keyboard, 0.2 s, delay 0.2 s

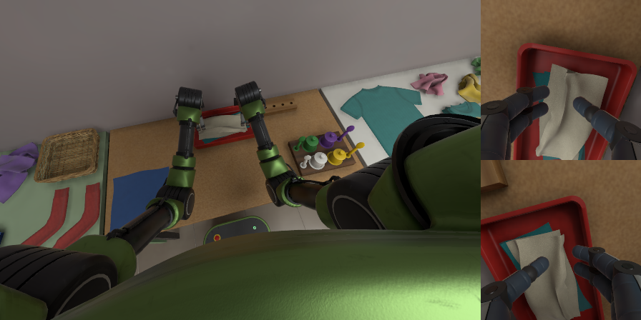R 19 684 530, 0 100 0, 9 1 -100, 28, tips 0 -23 145, 12 22 147, -12 22 147. L -191 686 504, 0 100 0, -31 0 95, 29, tips 0 24 146, 12 -22 146, -12 -22 147. Base. Camera 795, 0 91 42, 100 0 0

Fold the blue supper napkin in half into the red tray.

R> a2 r1 s10 q1 x1 L> a1 s10
